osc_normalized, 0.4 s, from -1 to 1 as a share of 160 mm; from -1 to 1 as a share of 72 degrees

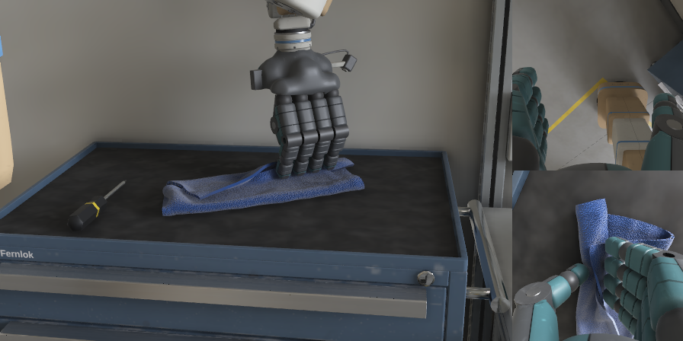R 338 -751 38, -9 0 -100, -98 17 9, 21, tips 0 -27 181, 43 21 184, 14 21 184, -14 21 184, -43 21 184. L 652 241 98, 0 0 -100, 0 -100 0, 156, tips 0 97 180, 43 -93 183, 14 -93 183, -14 -93 183, -43 -93 183. Camera -586 -41 407, 79 -53 -32, -57 -82 -3

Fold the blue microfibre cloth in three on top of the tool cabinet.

[0.023, -0.007, 0.032, 0.000, 0.000, 0.000, 0.93, 0.000, 0.029, 0.000, 0.000, -0.042, 0.000, 0.000, -0.042, 0.000, 0.000, -0.042, 0.000, 0.000, -0.042, 0.000, 0.000, 0.000, 0.000, 0.000, 0.000, 0.000, -1.00, 0.000, 0.000, 0.000, 0.000, 0.000, 0.000, 0.000, 0.000, 0.000, 0.000, 0.000, 0.000, 0.000, 0.000, 0.000]
